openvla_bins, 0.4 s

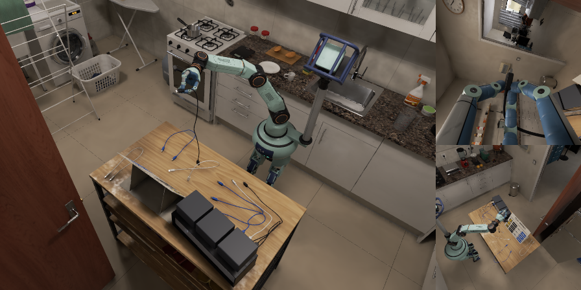R -159 -259 1450, -26 72 -65, 18 70 69, 5, tips 0 -13 146, 8 6 144, -2 8 143. Base. Camera 1574, 6 -69 -72

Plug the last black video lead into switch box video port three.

124 119 130 128 128 128 21 128 127 130 130 129 130 126 129 130 128 128 128
